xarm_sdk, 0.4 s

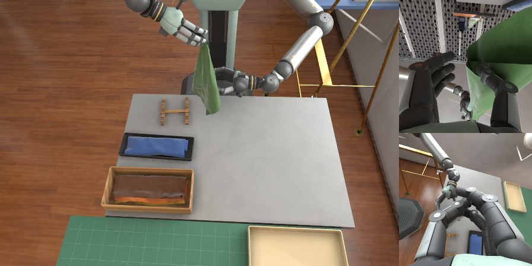R 643 -41 1207, 6 83 -56, 94 15 32, 0, tips 0 0 143, 23 -8 143, 0 12 151, -23 -5 143. L 602 -1 947, -1 -100 -1, 100 -1 1, 39, tips 0 29 145, 23 -27 147, 0 -27 146, -23 -27 146. Base. Camera 1451 35 1870, -54 -7 -84, -7 100 -4
right.set_servo_cartesian([643.2, -40.9, 1207.5, 150.5, -50.0, 122.3])
right.set_gripper_position(0)
right.move_thumb(0.0, -0.4, 142.9)
right.move_index(23.0, -7.6, 142.9)
right.move_middle(0.0, 11.9, 150.7)
right.move_ring(-23.0, -4.5, 143.0)
left.set_servo_cartesian([602.0, -1.0, 946.8, 128.8, 89.2, 38.1])
left.set_gripper_position(262)
left.move_thumb(0.0, 29.1, 145.3)
left.move_index(23.0, -27.4, 146.6)
left.move_middle(0.0, -27.4, 146.5)
left.move_ring(-23.0, -27.2, 146.4)
base.move(0.0, 0.0, 0.0)

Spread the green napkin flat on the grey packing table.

right.set_servo_cartesian([643.3, -40.6, 1207.4, 150.6, -50.0, 122.3])
right.set_gripper_position(1)
right.move_thumb(0.0, 10.6, 136.7)
right.move_index(23.0, -7.2, 142.8)
right.move_middle(0.0, -8.8, 141.9)
left.set_servo_cartesian([602.2, 0.0, 946.2, 128.3, 89.2, 37.6])
left.set_gripper_position(263)
left.move_thumb(0.0, 28.7, 145.2)
left.move_index(23.0, -27.0, 146.5)
left.move_middle(0.0, -27.2, 146.4)
left.move_ring(-23.0, -27.4, 146.4)
base.move(0.2, -0.1, 0.0)
